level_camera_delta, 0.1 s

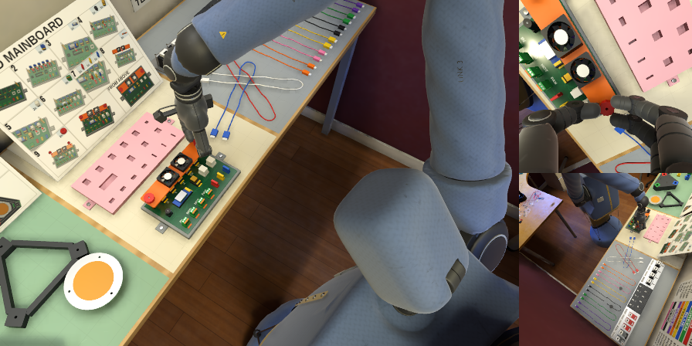R -133 810 579, 1 100 0, -40 1 92, 14, tips 0 -19 159, 15 17 161, -15 18 161. Base. Camera 1618, 2 85 52, 100 -3 0

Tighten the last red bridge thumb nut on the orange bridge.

R500500500500528500486t500499500i500495500m500498500 B500500500
